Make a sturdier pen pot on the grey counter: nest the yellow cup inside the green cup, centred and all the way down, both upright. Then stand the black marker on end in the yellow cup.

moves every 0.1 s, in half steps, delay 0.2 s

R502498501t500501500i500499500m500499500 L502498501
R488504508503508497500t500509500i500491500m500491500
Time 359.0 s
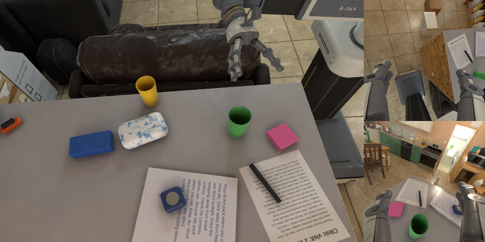C560 R541619358529529409413468462126t500425646i512574647m488574647e548603414 L683613289468592477406472522126t500575645i512426647m488426647e709568325

R463514518510522492500t500512500i500488500m500488500
R444520527515532487500t500511500i500489500m500489500
R437524531517536486500t500508499i500490499m500490499
R437524531517536486500t500507500i500496500m500496500
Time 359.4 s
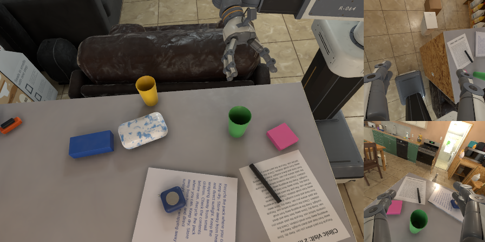C560 R536621361522532408409473469112t500435646i512564647m488564647e547603416 L683613289468592477406472522126t500575645i512426647m488426647e709568325

R438524529517536488500t500506500i500496500m500496500
R438522529517536488500t500500501i500499500m500499500
R438522529519536487500t500502501i500493500m500493500
R438522529519536487500t500500499i500497500m500497500
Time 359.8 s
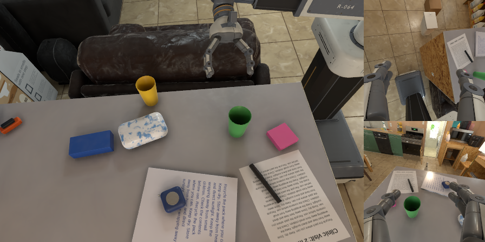C560 R522626366503541409402484489097t500443646i512557647m488557647e545603420 L683613289468592477406472522126t500575645i512426647m488426647e709568325

R439524527517536488500t500503499
R439524527517536488500t500508500i500495500m500495500
R439522527517536486500t500516500i500487500m500487500
R439522527519536487500t500502500i500498500m500498500
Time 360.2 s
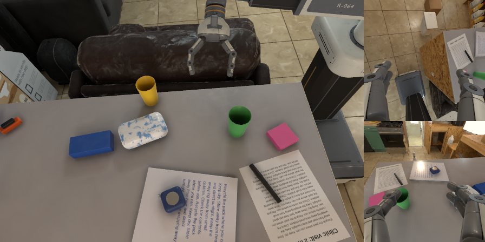C560 R509632372487552416401494512093t500444646i512554647m488554647e543602422 L683613289468592477406472522126t500575645i512426647m488426647e709568325

R439522527518536489500t500495500i500505500m500505500
R437522526517536488500i500508500m500508500
R436522528517536488500
R436522528517536486500t500499499
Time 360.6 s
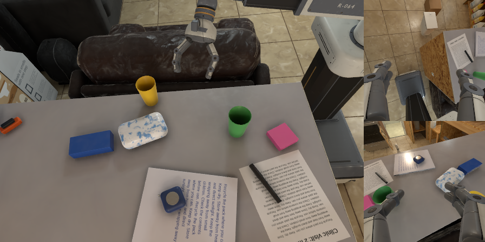C560 R496637378473564428406500535086t500448646i512551647m488551647e538601421 L683613289468592477406472522126t500575645i512426647m488426647e709568325

R437522526519536487500
R437522526519536487500
R437522526518536489500
R437522526517536488500
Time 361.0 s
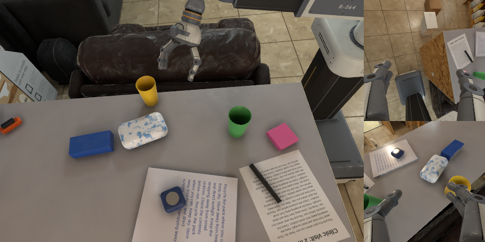C560 R483643384464575444418504557091t500445645i512553647m488553647e531600418 L683613290468592477406472522126t500575645i512426647m488426647e709568325

R437522526517536488500
R437522526517536488500
R438522524517534488500
R454516518513526491500
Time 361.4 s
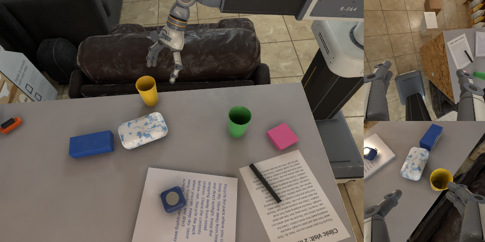C560 R470648389460584463435503576091t500445645i512553647m488553647e520599413 L683613290468592477406472522126t500575645i512426647m488426647e709568325

R478508510509514495500
hold
hold
hold
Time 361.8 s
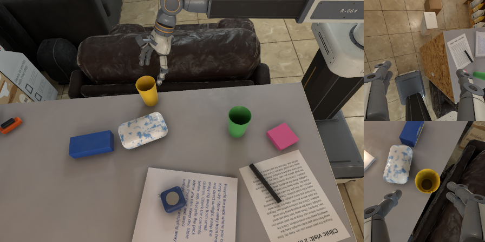C560 R462652393461589476447500585091t500445645i512553647m488553647e511600409 L683613289468592477406472522126t500575645i512426647m488426647e709568325

R502496501
hold
R502494501
R504492502
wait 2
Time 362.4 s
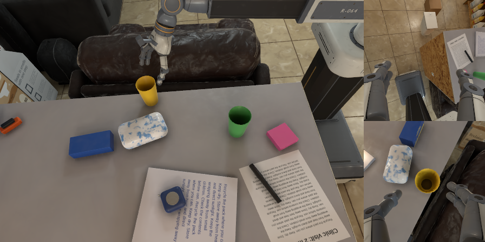C560 R462652393461589476447500585091t500445645i512553647m488553647e511599409 L683613289468592477406472522126t500575645i512426647m488426647e709568325

hold
R490522498500514500500
R478546494497528501500
R470562488497534501500
R471560491499530502500
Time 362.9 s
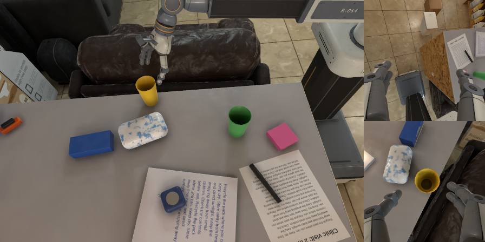C560 R461652393460589477449500586091t500445645i512553647m488553647e511600408 L683613290468592477406472522126t500575645i512426647m488426647e709568325

R476552491500518500500
R481542493500508500500
R488522497
hold
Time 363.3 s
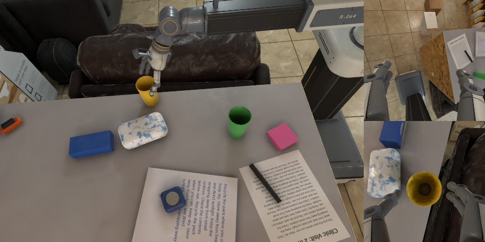C560 R455665391456589484467501594091t500445645i512553647m488553647e507611403 L683613289468592477406472522126t500575645i512426647m488426647e709568325

hold
hold
hold
Rt500505501i500497500m500497500
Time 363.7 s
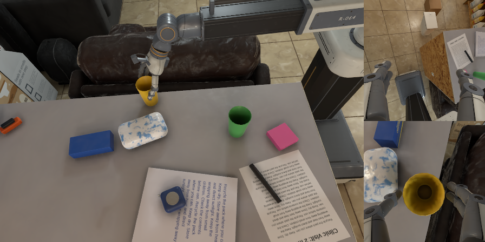C560 R453668390456589485468501595091t500445645i512553647m488553647e505614402 L683613289468592477406472522126t500575645i512426647m488426647e709568325

Rt500506501i500496500m500496500
Rt500506500
Rt500503500i500496500m500496500
Ri500496500m500496500
Ri500496500m500496500
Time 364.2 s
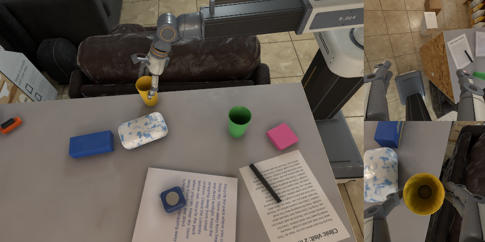C560 R453668390456588485468501595081t500451646i512550647m488550647e506614402 L683613289468592477406472522126t500575645i512426647m488426647e709568325

Rt500502500i500496500m500496500
Rt500503500i500495500m500495500
hold
Rt500503500i500495500m500495500
Rt500503500i500495500m500495500
Ri500495500m500495500
